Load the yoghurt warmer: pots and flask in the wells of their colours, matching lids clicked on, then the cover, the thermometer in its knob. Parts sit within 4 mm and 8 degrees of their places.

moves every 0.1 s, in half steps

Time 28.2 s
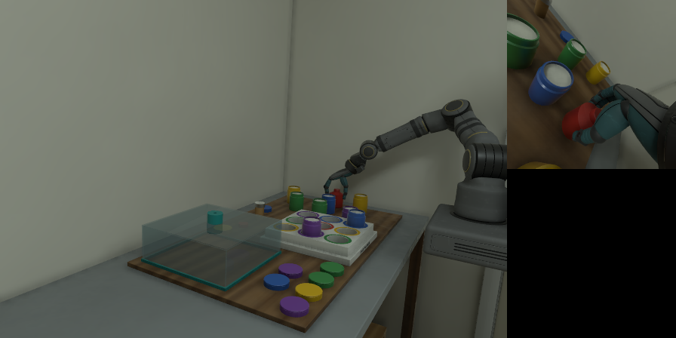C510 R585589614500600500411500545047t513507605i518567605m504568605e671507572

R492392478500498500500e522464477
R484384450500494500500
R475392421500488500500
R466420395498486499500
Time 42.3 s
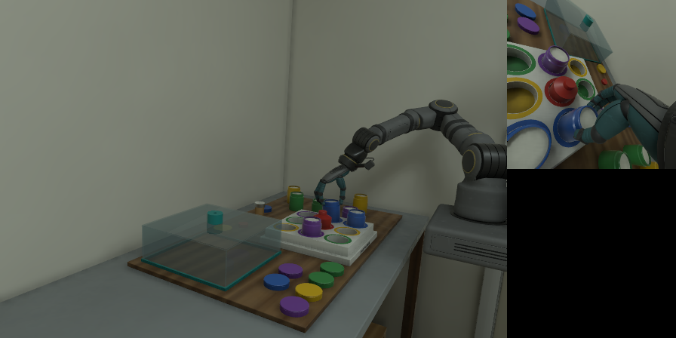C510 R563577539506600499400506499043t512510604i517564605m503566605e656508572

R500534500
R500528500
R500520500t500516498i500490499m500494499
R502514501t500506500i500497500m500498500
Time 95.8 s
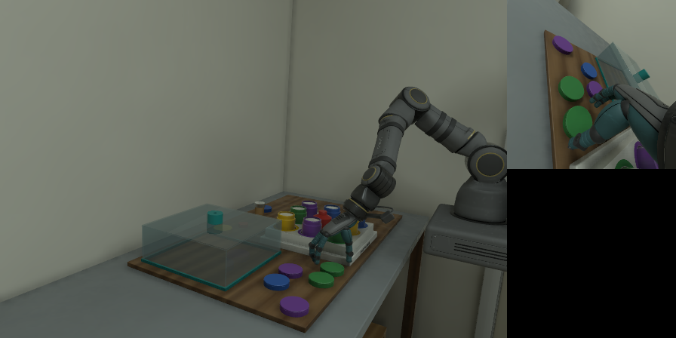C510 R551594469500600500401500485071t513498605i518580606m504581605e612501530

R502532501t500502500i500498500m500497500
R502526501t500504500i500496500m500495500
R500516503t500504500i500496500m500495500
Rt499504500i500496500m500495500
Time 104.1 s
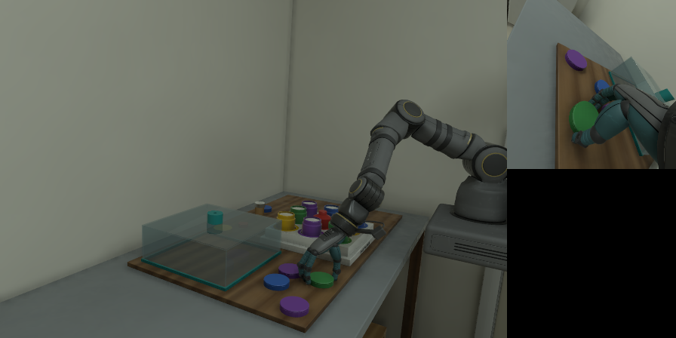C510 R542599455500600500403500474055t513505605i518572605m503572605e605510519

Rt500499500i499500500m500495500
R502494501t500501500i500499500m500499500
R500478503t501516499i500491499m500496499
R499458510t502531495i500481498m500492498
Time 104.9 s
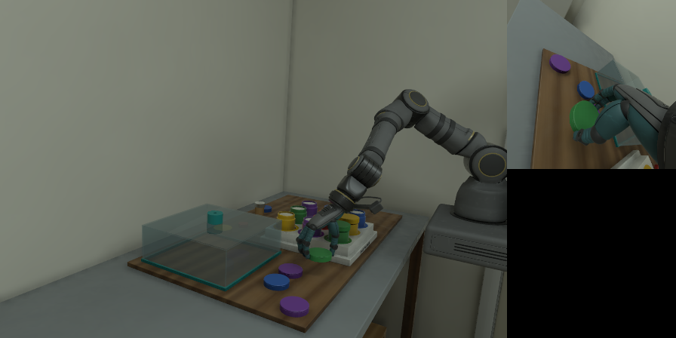C510 R541587461500600500403500475050t512509605i518571605m503570605e610503525

R495430627501510498500
R493446638501510498500
R494458644501512498500
R492466645500512500500e556478571
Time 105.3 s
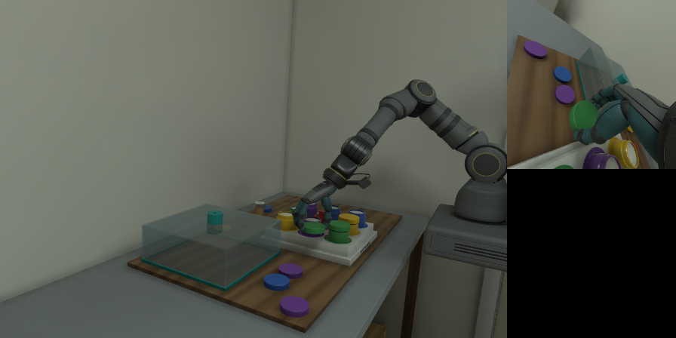C510 R540576484500600500402500481050t512509605i519570605m503570605e619496535

R493470648500512500500
R493472648500512500500
R491474650500512500500
R491476650500512500500
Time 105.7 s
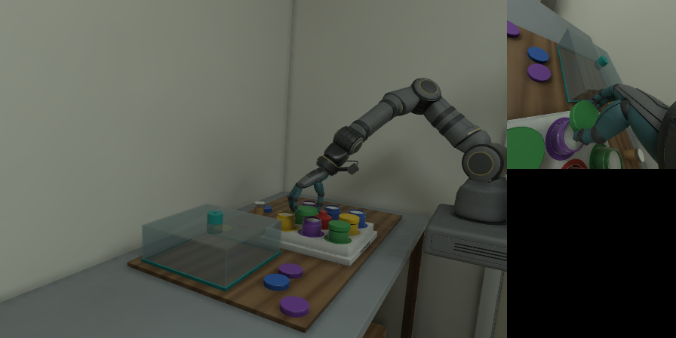C510 R539573504500600500401500487050t512509605i519570605m503570605e627494545

R491480650500510500500e545516561
R491484644500510500500e541522560
R493494623500510500500t505538489e530524551
R497504594
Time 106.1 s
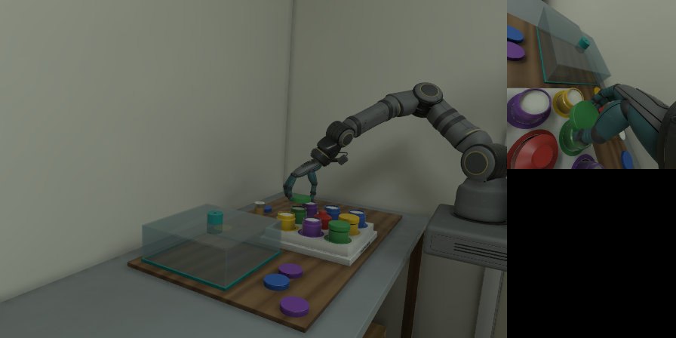C510 R538570527500600500400500493050t512509605i519570605m503570605e633496554

R499512557
R498512530
R500510513
R499506504
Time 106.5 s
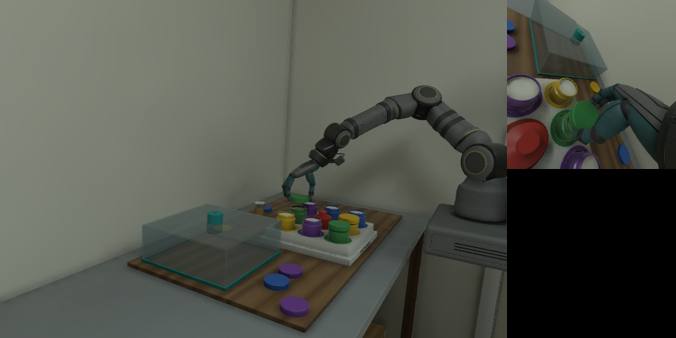C510 R538572533500600500400500494049t513509605i519571605m503570605e635498557

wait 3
R502500501
hold
R500500503499500502500t504544485i498469492m501483496
R500502506496500505500t505545484i498468492
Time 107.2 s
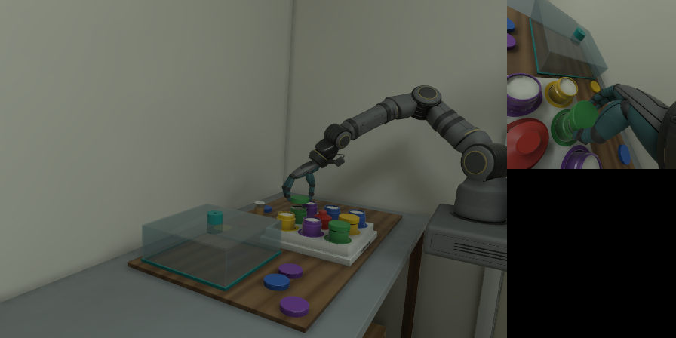C510 R538572533500600500400500494049t513509605i519570605m503570605e634498557

R500508506495500506500
R502518504
R502526504
R502532501
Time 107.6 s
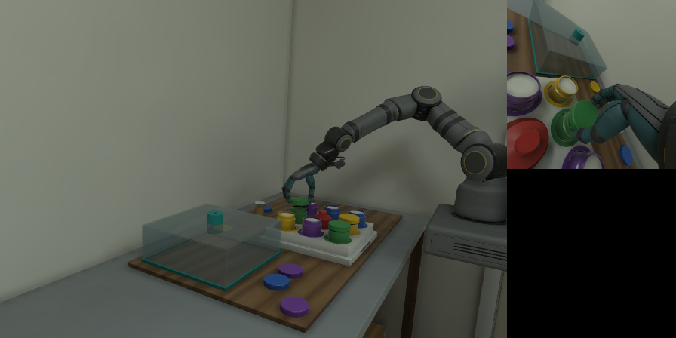C510 R538574533497600498400497494049t514509605i518571605m503570605e635499558

R502534501
R500532500
R500530500
R500528500
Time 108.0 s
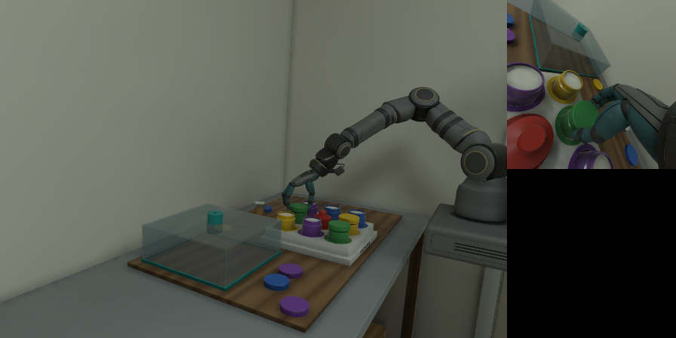C510 R538580533497600498400497494049t514509605i518571605m503570605e633500558

R502524501
R502524501
R502526501t503545484
hold
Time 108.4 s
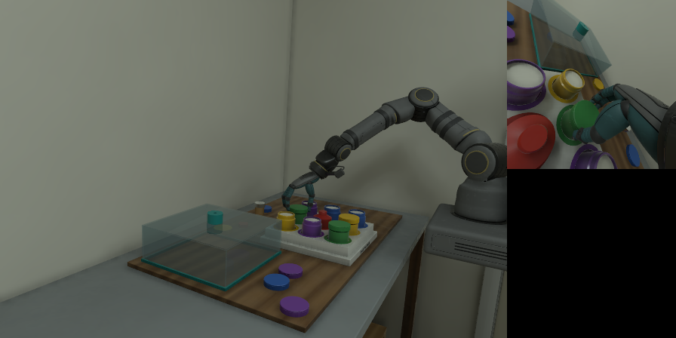C510 R537581533496600498400496494049t514509605i518571605m503570605e632500557

R502516501
R502504501
R502492501
R502482501
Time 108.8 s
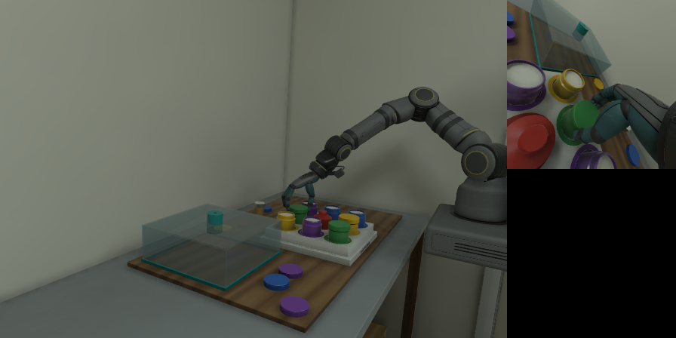C510 R538580533497600498400497494049t513509605i518571605m503570605e633500557

R500478500
R500478500
hold
hold
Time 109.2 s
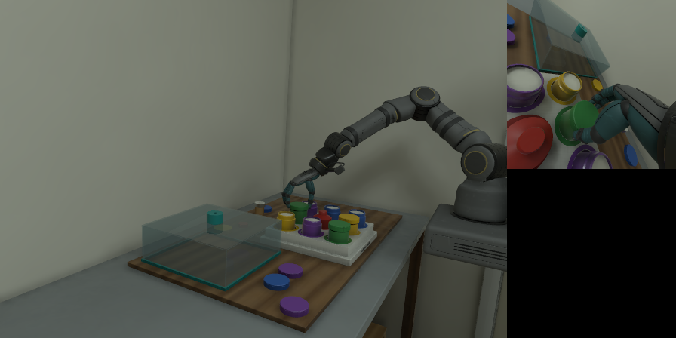C510 R538578533497600498400497494049t513509605i518570605m503570605e634499557

hold
hold
R502506501
R502514501t503536490i499476495m500487497
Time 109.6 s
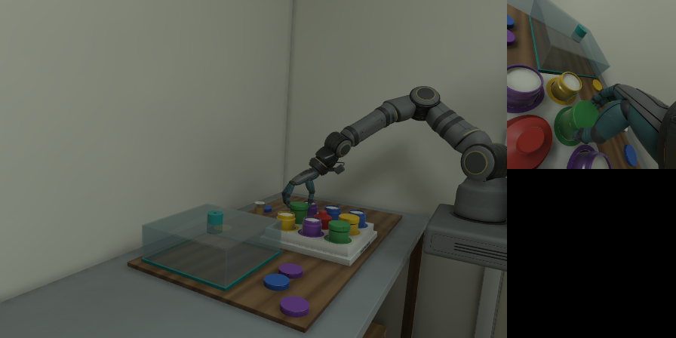C510 R538578533497600498400497494049t513509605i518570605m503570605e634499557

R500516500t501513499i500492500m500495500
R499512502t500499500i500501500m500501500e496506502
R499506502t500499500i500501500e499504502
R500498500t500499500i500502500m500502500e500504503
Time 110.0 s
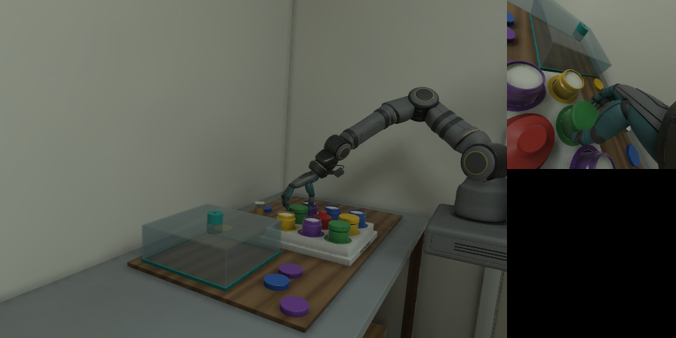C510 R537580533497600498400497494054t513506605i519572605m503572605e633500557

R500480494t500499500i500502500m500502500e506496500
R497460485t500493499i499508500m500508500e507490495
R489444454500496500500t500487499i499512500m500512500e497484485
R481436421501492498500i499509500m500509500e482484472
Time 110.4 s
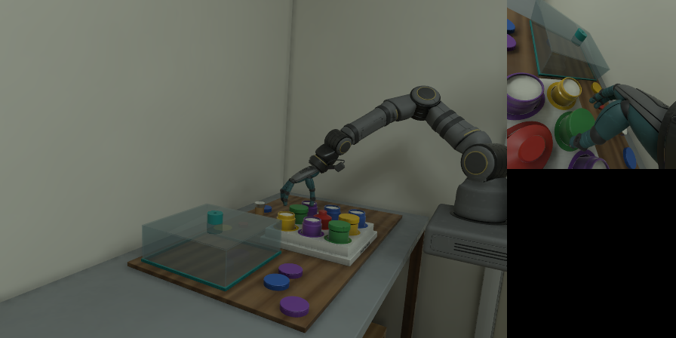C510 R537575530497600498400497494073t513497604i518583606m503581606e633499557

R471448389501490498500t500496500i500502500m500503500e462490458
R466462369501488498500t500503501i500497500m500498500e449498449
R464482360501488498500e438506443
R464492354500486500500e432514438
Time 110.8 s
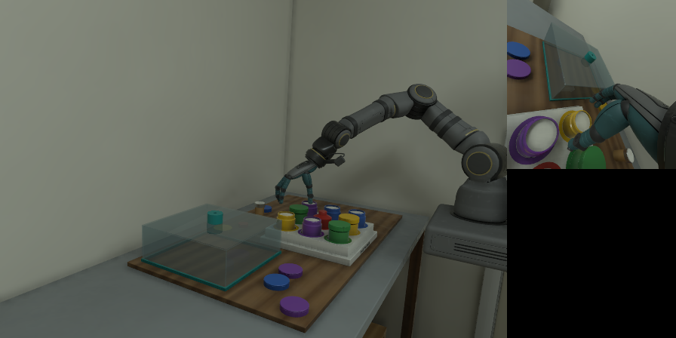C510 R531569510498600499401498487072t513497605i518581606m503581606e627498550

R464502354500486500500e431522433
R464506354500486500500e430530428
R464508354501488498500e431536424
R464510354503488500500e433542418
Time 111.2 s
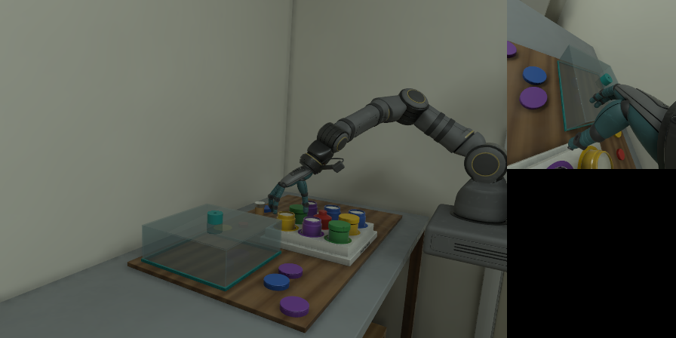C510 R525570488499600499402499480071t513497605i518581606m503581606e616502539

R465516355503488500500
R467522357500486500500
R466536361500486500500
R468550368500488500500
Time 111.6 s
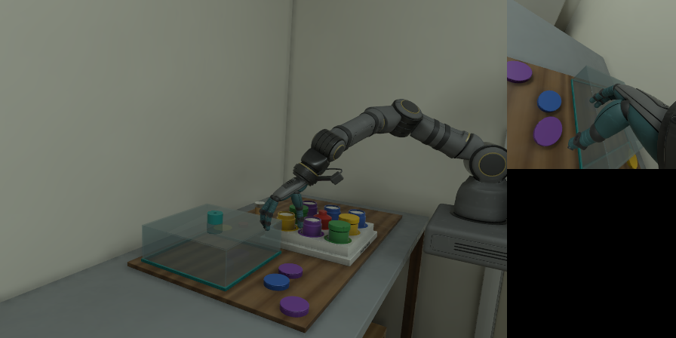C510 R519574466500600500404500473071t513497605i518581606m503581606e606510525

R472574382500490500500
R478592403500492500500
R486596433
R491586461500496503500
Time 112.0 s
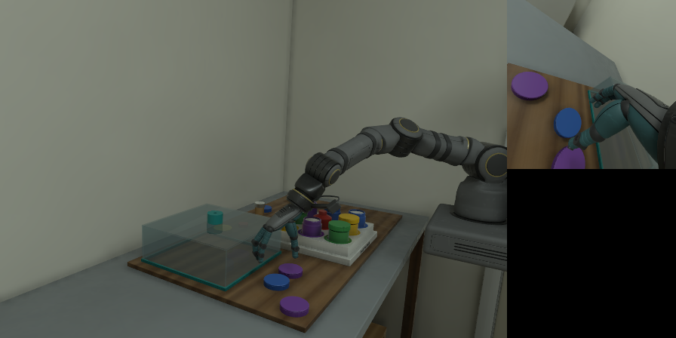C510 R516585452501600500405501470071t513497605i518581606m503581606e601522510

R496558483
hold
hold
hold
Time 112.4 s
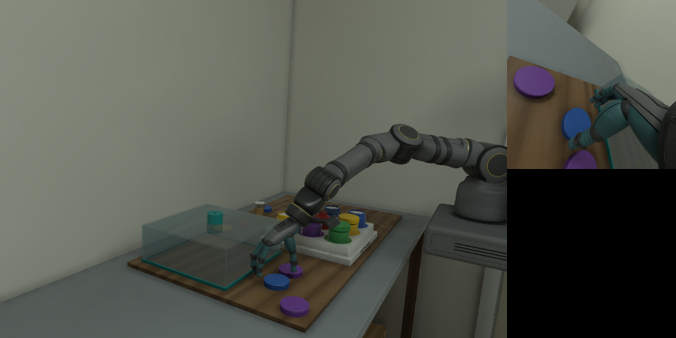C510 R515593450500600500405500469071t513497605i518581606m503581606e600526507

hold
hold
R503510505
R505520507498500499500e496514507
R505530507
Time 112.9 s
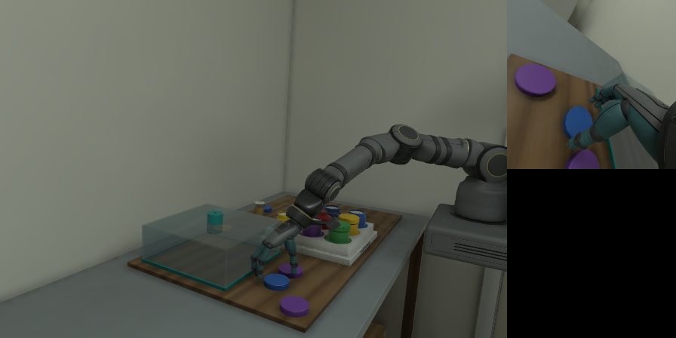C510 R516594450500600500405500469071t513497605i518581606m503581606e600527507

R503534505t500501500i500498500m500498500
R502526504t500503500i500496500m500496500
R502518504i500496500m500496500
R500508503t499503500i500496500m500495500
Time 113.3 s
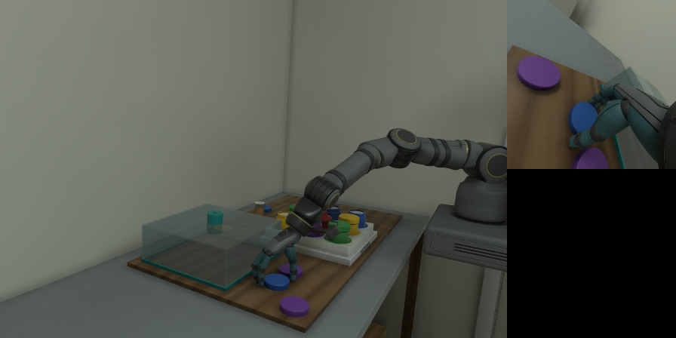C510 R516598451500600500405500469065t513500605i518578606m503577606e600529508

Ri500496500m500495500
Rt500502500i500496500m500495500
Ri500496500m500495500
Rt500502500i500496500m500495500
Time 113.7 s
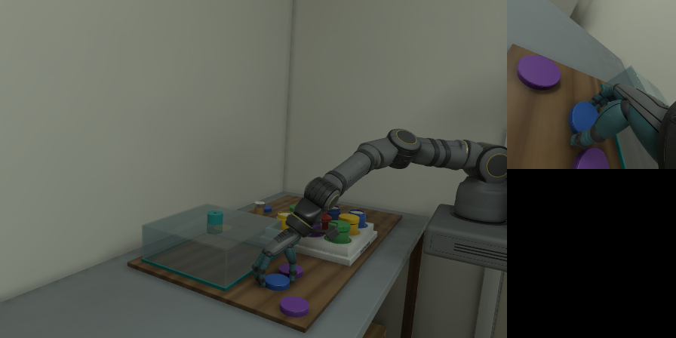C510 R516599451500600500405500469057t513502605i518572606m503571606e600530508

R502494501i500496500m500495500
R503478503t500502500i500496500m500495500
R505456507t500497500i500495500m500499500
R516422519t500499500i500500499m500499500
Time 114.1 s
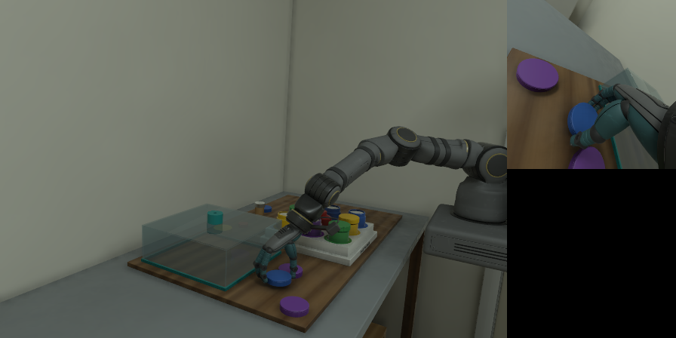C510 R516596451500600500405500469055t513500605i518568606m503568606e600528508

R528398534t500514500i500493499m500495499
R548392558500498500500t502532497i500485498m501490498e527404583
R565402581t503540492i499477495m501487496
R579424598m501486496
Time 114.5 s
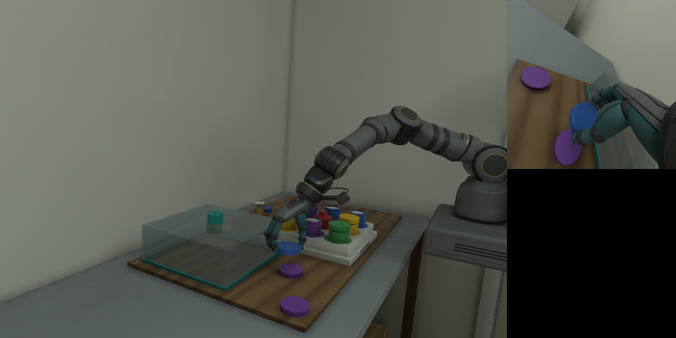C510 R523580459499600499405499468050t513505605i518568605m503567606e603515519

R590446610501498498500t502538491i499475494m500484495
R596466615e580414601
R601480619501498498500
R601488619
